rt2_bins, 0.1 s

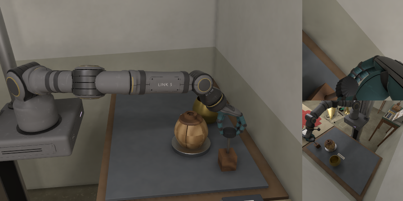R 695 -94 159, 0 0 -100, 100 1 0, 35, tips 13 15 104, 19 62 105, 4 62 105. Base. Camera 425 -871 694, 2 89 -46, 100 -6 -5

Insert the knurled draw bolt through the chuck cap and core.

0 128 128 128 128 128 128 193 128 128 128 128 128 128 128 128 128 128 128 128
